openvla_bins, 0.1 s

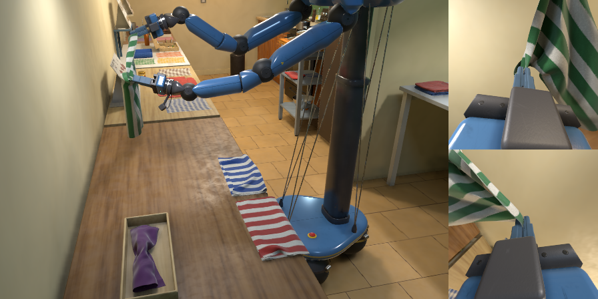R -396 -503 1629, -92 38 -3, -32 -83 -46, 5. L -361 -288 1538, -97 -23 -2, -7 22 97, 2. Base. Camera 1540, -2 -91 -42

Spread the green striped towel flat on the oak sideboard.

128 128 128 128 128 128 0 128 128 128 128 128 128 0 128 128 128
